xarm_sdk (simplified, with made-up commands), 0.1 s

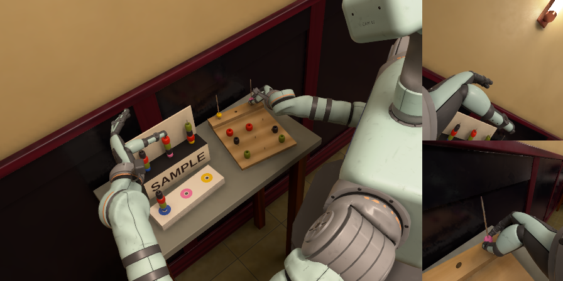R 482 -396 55, 76 5 -65, 6 -100 0, 5, tips 13 27 104, 13 52 105, 5 37 59. L 487 115 402, -7 -100 -4, -98 8 -19, 81, tips 13 10 103, 18 -89 104, 3 -89 105. Camera 17 538 962, 40 -56 -72, -87 -47 -12
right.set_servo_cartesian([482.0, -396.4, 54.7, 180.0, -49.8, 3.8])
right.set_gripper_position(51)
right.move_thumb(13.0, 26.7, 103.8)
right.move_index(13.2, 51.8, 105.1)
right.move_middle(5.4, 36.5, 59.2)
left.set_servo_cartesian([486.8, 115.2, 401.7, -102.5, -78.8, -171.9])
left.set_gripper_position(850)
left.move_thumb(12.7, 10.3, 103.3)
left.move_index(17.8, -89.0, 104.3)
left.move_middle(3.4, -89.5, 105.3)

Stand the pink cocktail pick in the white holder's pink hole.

right.set_servo_cartesian([482.1, -389.3, 75.2, 180.0, -49.7, 4.2])
right.set_gripper_position(0)
right.move_thumb(14.0, 40.9, 99.1)
right.move_index(15.2, 38.6, 100.3)
right.move_middle(5.4, 36.5, 56.8)
left.set_servo_cartesian([486.7, 115.4, 401.7, -102.5, -78.8, -171.9])
